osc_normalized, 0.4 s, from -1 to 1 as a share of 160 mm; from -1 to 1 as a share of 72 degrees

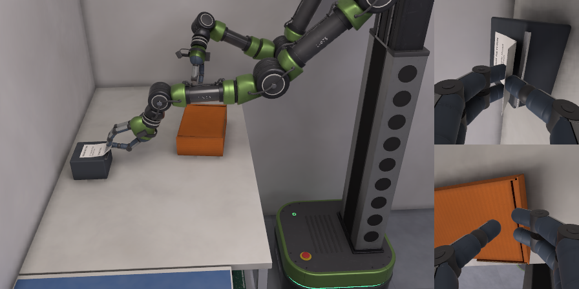R 591 -74 152, 10 23 -97, -19 -95 -24, 11, tips 0 -15 146, 12 14 147, -12 14 147. L 866 229 103, 90 -1 -44, -44 0 -90, 0, tips 0 6 144, 12 -6 146, -12 -6 146. Base. Camera 563 1494 892, -3 -84 -54, -100 4 -2

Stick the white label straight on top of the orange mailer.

[0.002, 0.000, -0.001, 0.000, 0.000, 0.000, 0.81, 0.000, 0.000, 0.000, 0.000, 0.000, 0.000, 0.000, 0.000, 0.000, 0.085, -0.009, 0.384, 0.000, 0.065, 0.000, 1.00, 0.000, 0.000, 0.000, 0.000, 0.000, 0.000, 0.000, 0.000, 0.000, 0.000, 0.000, 0.000]
